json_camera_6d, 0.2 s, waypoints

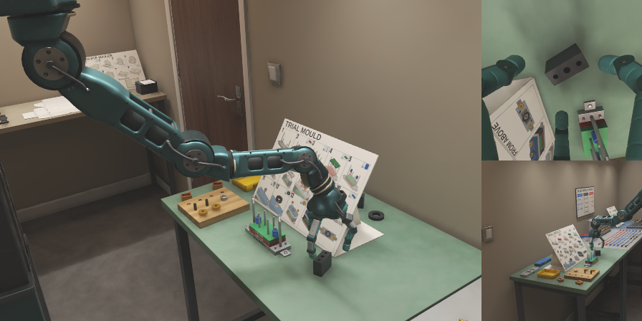R 216 217 1163, 0 93 36, -99 -5 15, 92, tips 0 -54 153, 47 27 153, -47 27 152. Base. Camera 746, -7 -92 -39
{"arm": {"position": [0.216, 0.217, 1.163], "rotation": [-0.158, 0.356, -0.921, -0.987, -0.052, 0.149], "gripper": 0.092, "thumb": [0.000, -0.054, 0.153], "index": [0.047, 0.027, 0.153], "middle": [-0.047, 0.027, 0.152]}, "base": [0.000, 0.000, 0.000]}

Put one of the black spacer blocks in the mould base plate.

{"arm": {"position": [0.216, 0.218, 1.163], "rotation": [-0.159, 0.356, -0.921, -0.987, -0.052, 0.150], "gripper": 0.092, "thumb": [0.000, -0.055, 0.153], "index": [0.047, 0.028, 0.153], "middle": [-0.047, 0.027, 0.152]}, "base": [0.000, 0.000, 0.000]}
